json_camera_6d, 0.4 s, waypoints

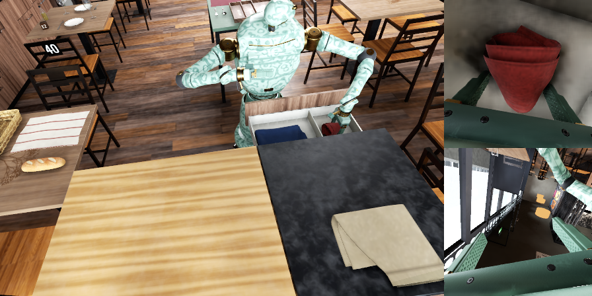R 225 -355 1260, 99 -2 -15, 13 -36 93, 110. L 676 -117 1589, 2 63 78, -11 -77 62, 90. Base. Camera 1780, -9 -67 -74
{"right": {"position": [0.225, -0.355, 1.260], "rotation": [0.075, 0.934, 0.350, 0.129, -0.357, 0.925], "gripper": 0.110}, "left": {"position": [0.676, -0.117, 1.589], "rotation": [-0.994, 0.095, -0.054, -0.108, -0.774, 0.624], "gripper": 0.090}, "base": [0.000, 0.000, 0.000]}

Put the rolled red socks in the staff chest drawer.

{"right": {"position": [0.225, -0.355, 1.260], "rotation": [0.075, 0.934, 0.349, 0.129, -0.356, 0.926], "gripper": 0.110}, "left": {"position": [0.676, -0.118, 1.589], "rotation": [-0.994, 0.096, -0.054, -0.108, -0.775, 0.623], "gripper": 0.110}, "base": [0.000, 0.000, 0.000]}
